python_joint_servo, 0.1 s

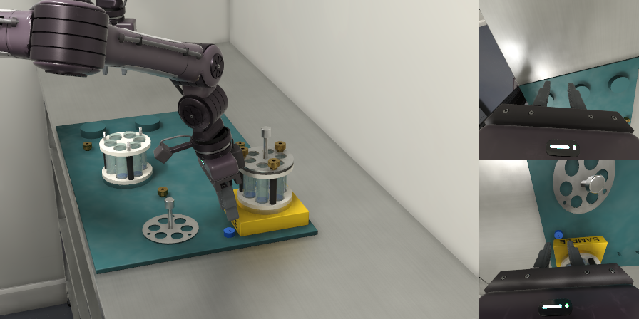R joints 103 52 -123 97 -58 -3 135, 536 -290 67, 21 0 -98, 1 100 0, 32. L joints 123 61 -134 108 -72 11 22, 449 334 131, 0 0 -100, 94 -34 0, 35. Torso joints 822. Base. Camera 173 -1420 748, 29 85 -44, 95 -32 0
right.servo_j([1.806, 0.908, -2.153, 1.697, -1.011, -0.057, 2.351])
right.gripper.move(0.032)
left.servo_j([2.155, 1.064, -2.338, 1.880, -1.255, 0.184, 0.388])
left.gripper.move(0.035)
torso.move(0.822)
base.move(0.000, 0.000, 0.000)

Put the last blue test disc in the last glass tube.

right.servo_j([1.749, 0.892, -2.158, 1.663, -0.964, -0.078, 2.335])
